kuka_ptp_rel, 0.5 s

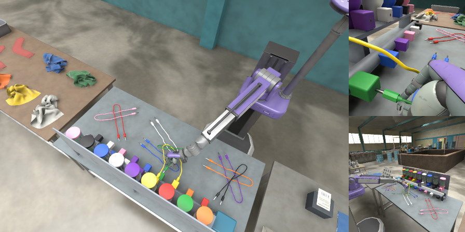R joints 17 74 207 -43 -40 108, 806 -304 53, 55 1 -84, 3 -100 1, 0, tips 15 36 121, 17 52 120, 7 32 75, -8 29 69, -16 31 59. Torso joints 704. Base. Camera 1204 -94 1309, -50 -25 -83, -52 85 6

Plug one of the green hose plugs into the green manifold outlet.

PTP_REL {A1 -0.81, A2 0.22, A3 10.7, A4 -0.27, A5 -0.71, A6 0.64}
GRIP(0.2)
SET_thumb({thumb_x 0.9, thumb_y 11.4, thumb_z -6.8})
SET_index({index_x 2.5, index_y -11.0, index_z -7.0})
SET_middle({middle_x 0.0, middle_y 0.9, middle_z -3.8})
SET_ring({ring_x 0.2, ring_y 0.2, ring_z -3.1})
SET_little({little_x -0.2, little_y 0.0, little_z -1.4})
SET_base({forward -0.2, left 0.1, turn_left -0.05})
